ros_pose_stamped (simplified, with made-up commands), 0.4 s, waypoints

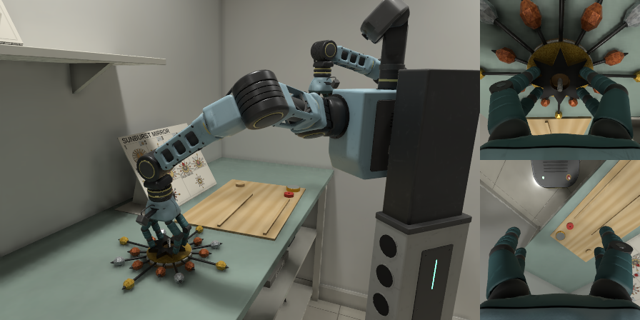R 322 40 334, 0 0 -100, 0 100 0, 112, tips 19 -66 131, 19 66 131, -19 66 131, -19 -66 131. L 124 617 44, 11 -10 -99, 69 72 0, 56, tips 19 36 131, 19 -36 131, -19 -36 131, -19 36 131. Base. Camera -693 732 464, 91 -35 -24, -36 -93 1
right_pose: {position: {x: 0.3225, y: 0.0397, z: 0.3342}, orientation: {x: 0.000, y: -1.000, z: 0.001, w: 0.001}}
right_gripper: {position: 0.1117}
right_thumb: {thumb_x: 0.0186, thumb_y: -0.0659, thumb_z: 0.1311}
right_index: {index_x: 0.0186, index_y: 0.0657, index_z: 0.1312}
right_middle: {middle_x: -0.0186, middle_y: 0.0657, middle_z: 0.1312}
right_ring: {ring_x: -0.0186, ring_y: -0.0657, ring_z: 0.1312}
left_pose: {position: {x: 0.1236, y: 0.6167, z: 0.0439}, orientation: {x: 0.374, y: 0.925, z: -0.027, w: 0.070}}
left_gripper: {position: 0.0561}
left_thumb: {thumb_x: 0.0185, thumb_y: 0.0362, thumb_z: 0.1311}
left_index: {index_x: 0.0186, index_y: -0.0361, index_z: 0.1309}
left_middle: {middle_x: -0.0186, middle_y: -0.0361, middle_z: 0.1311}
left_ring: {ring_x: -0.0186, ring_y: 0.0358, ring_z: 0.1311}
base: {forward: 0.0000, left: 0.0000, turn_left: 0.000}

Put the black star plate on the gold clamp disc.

right_pose: {position: {x: 0.3223, y: 0.0396, z: 0.3343}, orientation: {x: 0.000, y: -1.000, z: 0.000, w: 0.001}}
left_pose: {position: {x: 0.1265, y: 0.6142, z: 0.0428}, orientation: {x: 0.370, y: 0.926, z: -0.028, w: 0.070}}
left_gripper: {position: 0.0415}
left_thumb: {thumb_x: 0.0186, thumb_y: 0.0306, thumb_z: 0.1306}
left_index: {index_x: 0.0186, index_y: -0.0270, index_z: 0.1301}
left_middle: {middle_x: -0.0186, middle_y: -0.0281, middle_z: 0.1305}
left_ring: {ring_x: -0.0186, ring_y: 0.0275, ring_z: 0.1305}
base: {forward: 0.0000, left: 0.0002, turn_left: 0.000}
